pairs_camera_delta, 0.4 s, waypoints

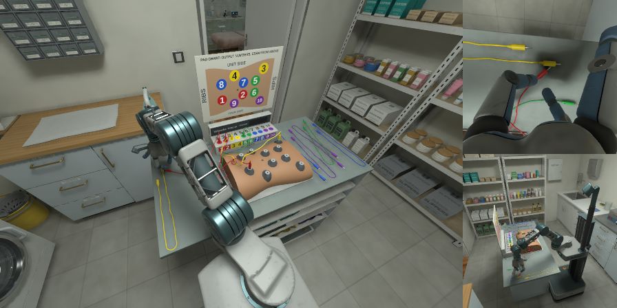R -321 50 835, 0 70 71, 30 -68 67, 20, tips 0 -19 157, 124 0 138, 0 19 157, -124 0 138. Base. Camera 1570, 0 -70 -71

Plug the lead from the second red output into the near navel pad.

position x=-9 y=+29 z=+34 rotation rx=+0.0 ry=+0.4 rz=+0.3 thumb thumb_x=+0 thumb_y=+0 thumb_z=+0 index index_x=+1 index_y=+0 index_z=-1 middle middle_x=+0 middle_y=+1 middle_z=+1 ring ring_x=+0 ring_y=+0 ring_z=+1 | base forward=+0 left=+0 turn_left=-0.1
